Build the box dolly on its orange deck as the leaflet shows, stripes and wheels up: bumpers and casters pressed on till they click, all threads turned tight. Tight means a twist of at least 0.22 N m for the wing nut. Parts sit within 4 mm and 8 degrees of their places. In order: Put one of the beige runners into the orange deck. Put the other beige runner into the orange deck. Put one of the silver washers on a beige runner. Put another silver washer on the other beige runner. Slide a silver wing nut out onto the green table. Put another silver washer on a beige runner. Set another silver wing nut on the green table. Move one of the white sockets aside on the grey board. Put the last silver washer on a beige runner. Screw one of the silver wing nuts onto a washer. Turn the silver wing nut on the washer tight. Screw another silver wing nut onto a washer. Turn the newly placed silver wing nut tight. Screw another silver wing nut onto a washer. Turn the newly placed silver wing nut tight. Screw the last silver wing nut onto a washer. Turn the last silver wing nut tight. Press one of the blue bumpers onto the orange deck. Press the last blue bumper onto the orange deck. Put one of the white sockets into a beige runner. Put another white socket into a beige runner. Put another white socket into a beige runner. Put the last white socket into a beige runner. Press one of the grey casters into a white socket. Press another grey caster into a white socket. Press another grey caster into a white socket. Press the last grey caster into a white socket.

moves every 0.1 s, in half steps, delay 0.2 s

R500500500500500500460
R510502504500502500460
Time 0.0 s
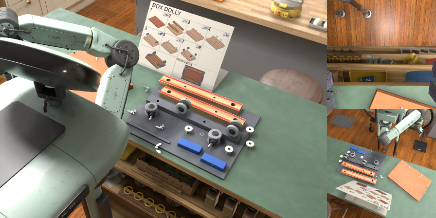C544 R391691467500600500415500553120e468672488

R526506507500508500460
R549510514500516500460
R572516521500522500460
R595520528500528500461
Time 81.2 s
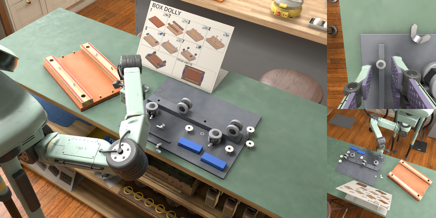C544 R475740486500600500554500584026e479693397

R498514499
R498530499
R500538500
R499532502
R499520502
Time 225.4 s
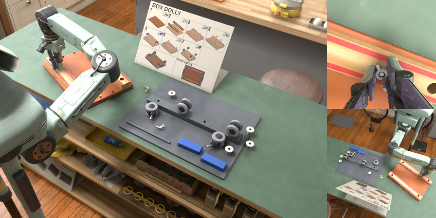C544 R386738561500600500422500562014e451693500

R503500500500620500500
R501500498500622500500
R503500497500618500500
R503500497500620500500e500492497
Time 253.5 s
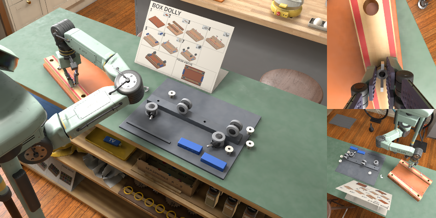C544 R408737534500600500407500463013e474694475

R500500500500620500500
R500500500500616500500e497486495
R500500500500618500500e500494497
R500500500500618500500e500500500
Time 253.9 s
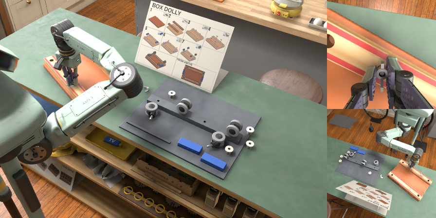C544 R408737533500600500413500549013e473684471

R500500500500618500500e500504503
R502500501500618500500e499500502
R500500500500620500500e500506503
R502500501500620500500e500500500
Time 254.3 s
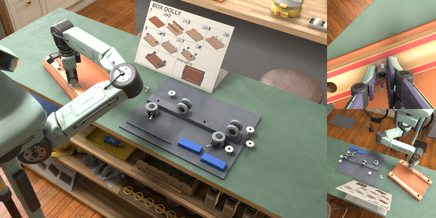C544 R408738533500600500483500598013e473684471

R503500500500618500500e500500500
R503500500500618500500e498496499
R503500500500618500500e500504503
R503500500500620500500e498494499
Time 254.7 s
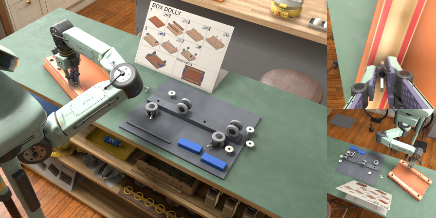C544 R408738533500600500566500575013e473684471

R501500498499618502500e500500500
R501500498499618502500e500502500
R501500498499620502500e500502500
R501500498498618499500e498496499
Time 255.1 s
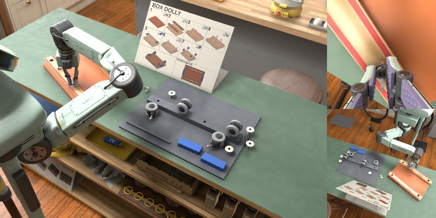C544 R408738534500600500600500496013e473684471

R501498498498616499500e500500500
R501498498499618502500e502506501
R501498498499620502500e500500500
R501498498500618500500
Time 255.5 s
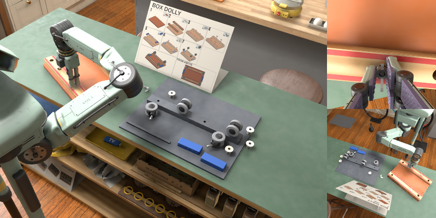C544 R408738534500600500568500427013e473684471

R501498498500616500500e498488496
R501498498500610500500e498494499
R500498497499568502500
R500498497499528502500
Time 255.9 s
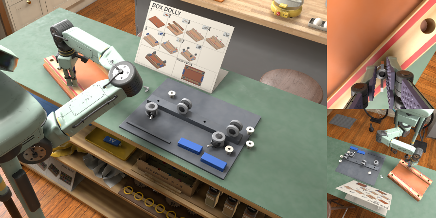C544 R408738534500600500476500403013e472682470

hold
hold
R500498497500498500513
hold
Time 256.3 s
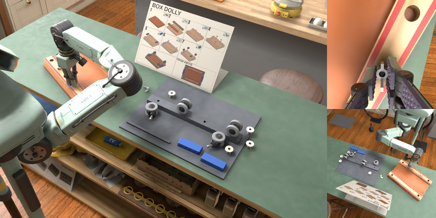C544 R408738534500600500456500410013e472681470

hold
hold
R500502503497492500520
R500500500498452499500
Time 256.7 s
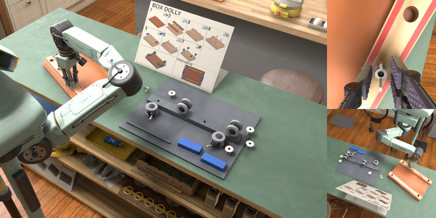C544 R408737533500600501456501410027e472681470

R498500499500408500500
R500500500500390500500e511550518
R500500500500386500500
R500502500500386500500
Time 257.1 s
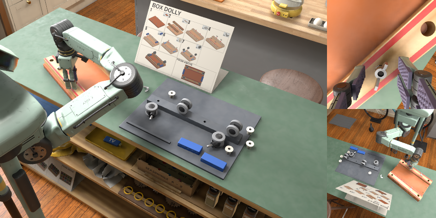C544 R408737533500600500501500400046e473684471

R498500499500384500500e503522508
R500500500500384500500e500506503
R500500500500384500500e500506503
R500500500500384500500e500500500
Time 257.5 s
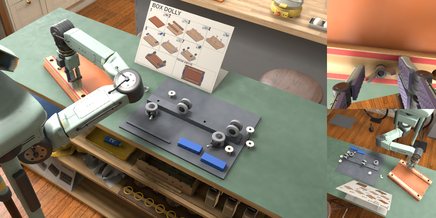C544 R408737533500600500577500436046e474693474

R500500500500384500500e501498498
R501500498500382500500e501494496
R500500500500382500500
R500500500500384500500e501500498
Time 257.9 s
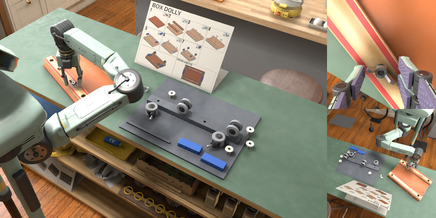C544 R408737533500600500599500517046e474693475

R500500500500384500500e501500498
R500500500500382500500e500488494
R500500500500384500500
R502500501500384500500e501500498
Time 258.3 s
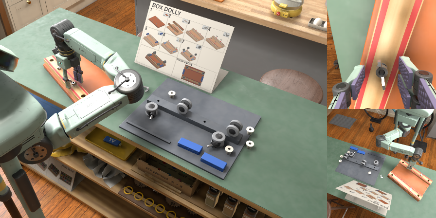C544 R408737533500600500551500586046e474693475

R500500500500384500500e501500498
R500500500500384500500e500492497
R500500500500382500500e500500500
R502500501500386500500e500502500
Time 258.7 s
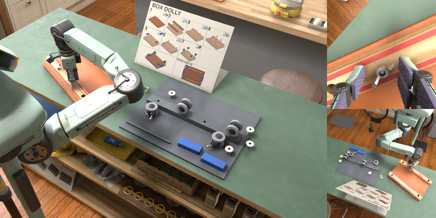C544 R408737533500600500466500594046e474693474

R500500500500384500500e500502500
R500500500500386500500e500498500
R500500500500384500460e500498500
R500500500500386500460
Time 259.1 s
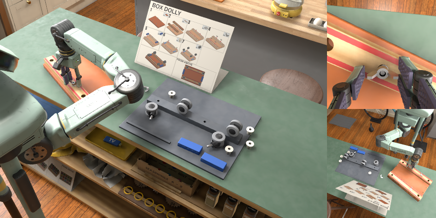C544 R408738533500600500406500535046e474693474

R500500500500392500460
R499500502500432500460
R499500502500482500465
R500500500500546500500
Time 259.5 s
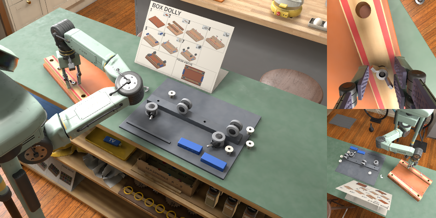C544 R408738533500600500410500457031e475696476

R503500500500594500500e499462483
R501500498500616500500
R501500498500616500500
R501500498500616500500
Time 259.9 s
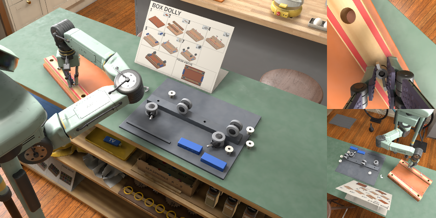C544 R408738534500600500400500498014e474694475

R501500498500618500500
R500500500500618500500e497484495
R500500500500618500500e498496499
R501500498500618500500e500500500
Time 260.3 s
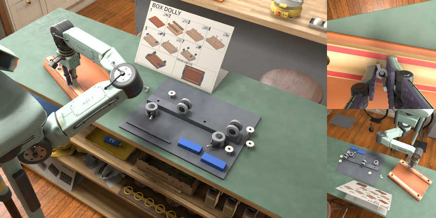C544 R408738534500600500426500568013e473684471

R501500498500616500500e502506501
R501500498500620500500e501502498
R501500498500620500500e501500498
R501500498500618500500e500496497
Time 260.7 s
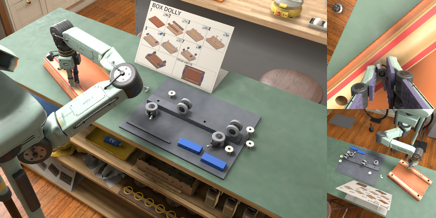C544 R408738533500600500516500599013e473684471

R501500498500614500500e501500498
R501500498500616500500e500496497
R501500498500618500500e502506501
R501500498500616500500e500496497
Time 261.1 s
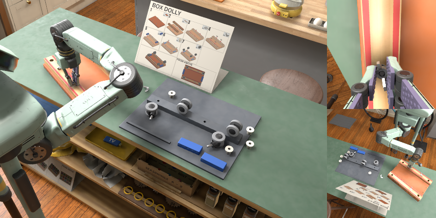C544 R408738534500600500587500550013e473684471

R501500498500618500500e501500498
R501500498500618500500e501500498
R501500498500618500500e502506501
R501500498500618500500e498496499
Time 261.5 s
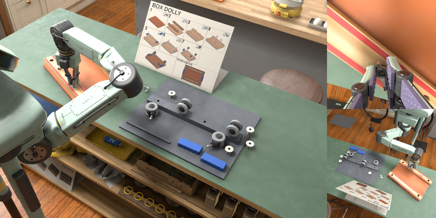C544 R408738534500600500594500466013e473684471

R501500498500618500500e500500500
R501500498500618500500e498494499
R501500498499618502500e500500500
R501500498499616502500e497488495
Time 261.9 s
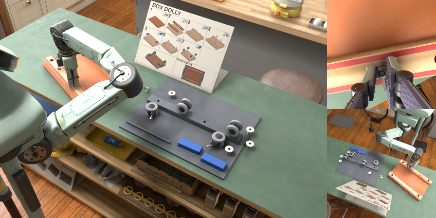C544 R408738534500600501533500406013e473684471

R501500498499612502500
R501500498500570500500
R501500498500526500500
hold
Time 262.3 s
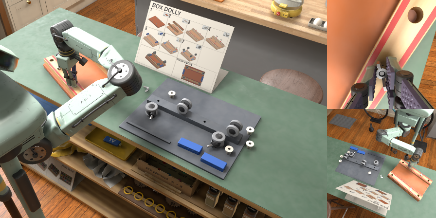C544 R408738534500600501454501411013e472680470

hold
R501500498497498500513
hold
R501500498500500500500
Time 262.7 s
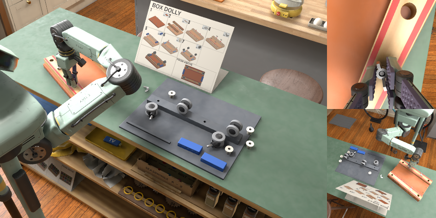C544 R408738534500600500450500413013e471679469

hold
R500500500500490500520
R499500502500448500500e508528512
R499500502500406500500
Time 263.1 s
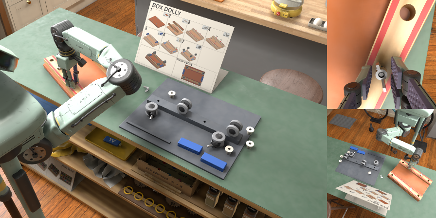C544 R408738533500600500450500413026e471679469

R500500500500384500500
R498500499500380500500
R498500499500380500500e507548519
R500500500500380500500
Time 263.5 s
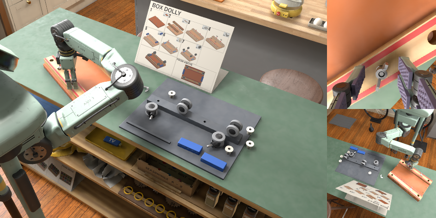C544 R408738534500600500518500402046e473686472

R501502498501380498500e502514504
R501500498501382498500
R500500500500382500500e500494497
R500500500500380500500
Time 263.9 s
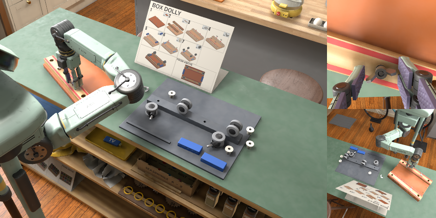C544 R408738533500600500588500453046e474693474

R501500498500380500500e500494497
R500500500500382500500
R500500500500380500500e498494499
R500500500500380500500e500500500
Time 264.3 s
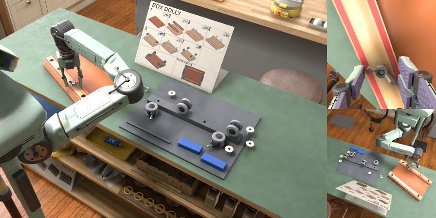C544 R408738533500600500592500540046e474693474

R500500500500382500500e500494497
R500500500500382500500e500500500
R502500501500378500500e500494497
R500500500500380500500e500500500
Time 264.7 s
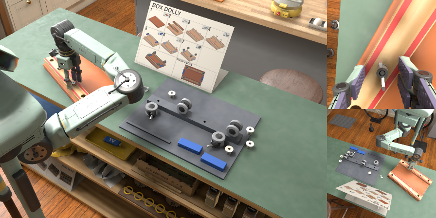C544 R408738533500600500526500596046e474693474

R500500500500382500500e502504501
R500500500500380500500e500500500
R500500500500378500500e500500500
R500500500500382500500e500500500
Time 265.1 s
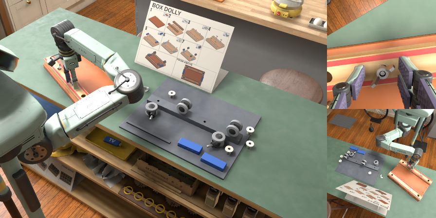C544 R408738533500600500440500580046e474693474

R499500502500382500500e500496500
R500500500500382500460e498494499
R500500500500380500460
R500500500500390500460
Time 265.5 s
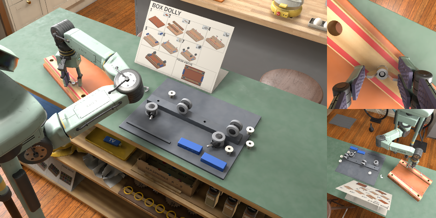C544 R408738533500600499400500503046e474693474

R499500502502428501461
R500500500500482500500
R503500500501546498500
R503500500500596500500
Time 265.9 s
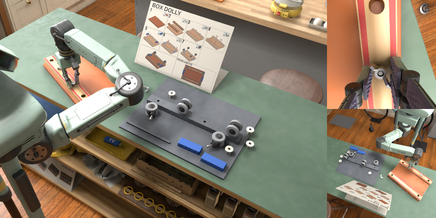C544 R408738533500600500418499443021e474698476

R500500500500618500500e497454482
R500500500500624500500
R501500498500620500500
R503500500500622500500
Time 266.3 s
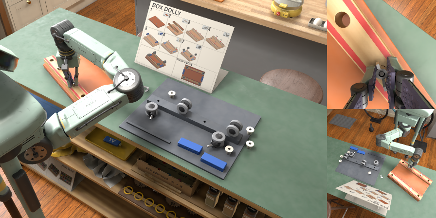C544 R408738534500600500400500508014e474692474

R501500498500620500500e495482493
R501500498500620500500e498498499
R500500500499620502500e502504501
R501500498500620500500e503504500
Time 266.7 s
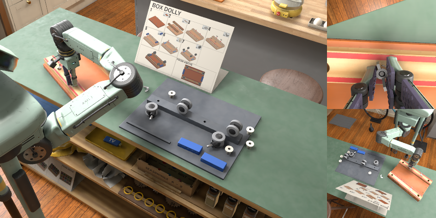C544 R408738533501600500445500583013e473684471

R501500498500620500500e501500498
R501500498500618500500e501502498
R501500498500622500500e500496497
R503500500500620500500e503506500
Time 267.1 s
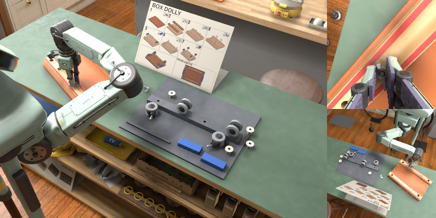C544 R408738533500600500530500595013e473684471

R503500500500620500500e500496497
R501500498500622500500e500502500
R501500498500620500500e498496499
R501500498500618500500e502504501
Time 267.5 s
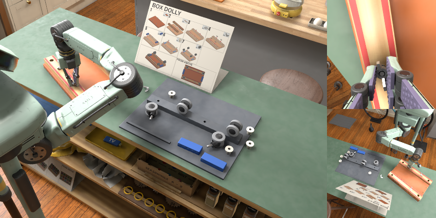C544 R408738534500600500594500535013e473684471

R501500498500622500500e498496499
R501500498498622499500e500500500
R501500498498622499500e500504503
R501500498498622499500e502502501
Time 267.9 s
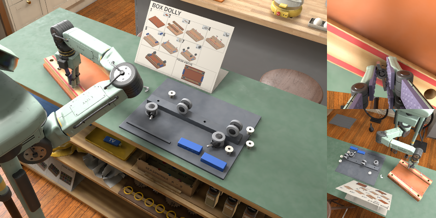C544 R408738534500600500586500449013e473684471

R501500498499618502500e502506501
R501500498499618502500e498496499
R501500498499620502500e494476492
R501500498497612500500
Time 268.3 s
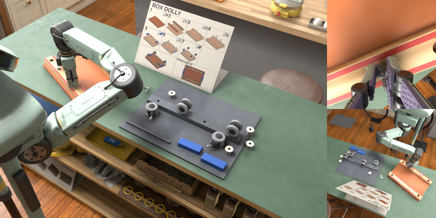C544 R408738534500600501514501401013e473684471

R501500498497570500500
R501500498500526500500
hold
hold
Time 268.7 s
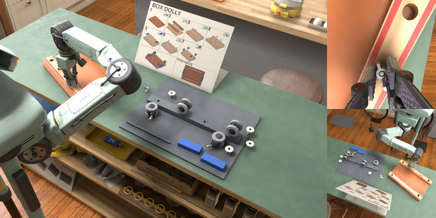C544 R408738534500600500451500413013e471678469

R501500498497498500513
hold
R501500498500500500500
hold
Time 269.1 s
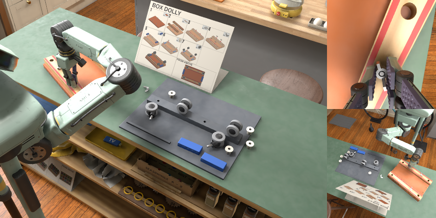C544 R408738534500600500451500413016e471678469

R500500500500492500520
R500500500500450500500
R499500502500404500500e512544516
R497500500500384500500
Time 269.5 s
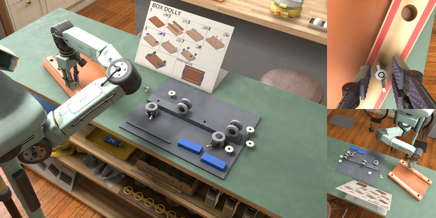C544 R408738533500600500456500410033e471678469

R500500500500380500500
R498500499500378500500e508548518
R500502500500380500500
R500502500501382498500e502518507
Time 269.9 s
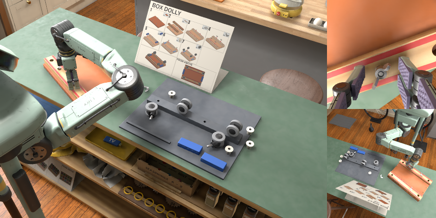C544 R408738533500600500540500408046e474687472

R500500500501382498500e500506503
R500498497500380500500e500494497
R500500500500380500500e500500500
R502500501500380500500e502506501
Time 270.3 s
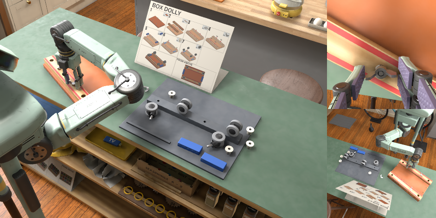C544 R408738533500600500596500474046e474693474

R500500500500380500500e500502500
R500500500500380500500e500496497
R501500498500380500500e500496497
R500500500500382500500e501498498
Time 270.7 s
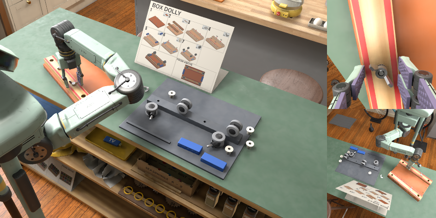C544 R408738533500600500581500559046e474694474

R500500500500380500500e500498500
R500500500500380500500e500506503
R502500501500380500500e500500500
R502500501500380500500e500500500
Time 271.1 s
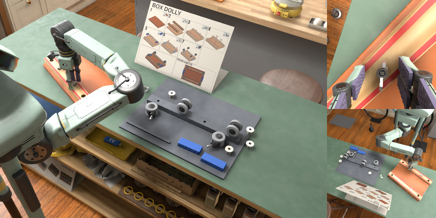C544 R408738533500600500515500599046e474693474

R500500500500378500500e500494497
R500500500500378500500
R500500500501380498500e500498500
R499500502500380500500e500498500
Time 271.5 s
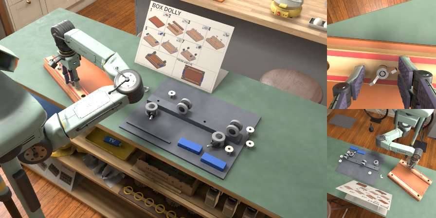C544 R408738533500600500424500565046e474693474

R500500500500378500460e498488496
R500500500500380500460
R500500500500390500460e501518508
R499500502500428500460
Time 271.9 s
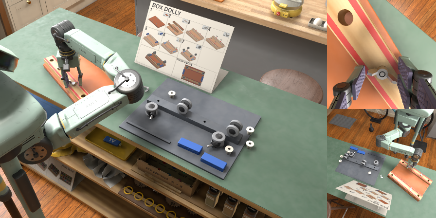C544 R408738534500600500402500482043e474693474

R500500500500484500500
R503500500501548498500
R503500500500596500500
R501500498500618500500
